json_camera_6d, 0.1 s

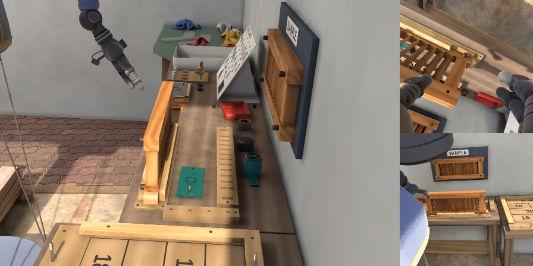R -225 -178 1649, 54 78 30, -27 -18 95, 115, tips 0 -72 177, 15 66 178, -15 66 178. Base. Camera 698, 4 -91 -41
{"arm": {"position": [-0.225, -0.178, 1.649], "rotation": [-0.796, 0.594, -0.117, -0.271, -0.177, 0.946], "gripper": 0.115, "thumb": [0.000, -0.072, 0.177], "index": [0.015, 0.066, 0.178], "middle": [-0.015, 0.066, 0.178]}, "base": [0.000, 0.000, 0.000]}

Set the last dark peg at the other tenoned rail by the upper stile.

{"arm": {"position": [-0.222, -0.179, 1.660], "rotation": [-0.861, 0.509, 0.023, -0.118, -0.245, 0.962], "gripper": 0.098, "thumb": [0.000, -0.065, 0.177], "index": [0.015, 0.054, 0.178], "middle": [-0.015, 0.054, 0.178]}, "base": [0.000, 0.000, 0.000]}
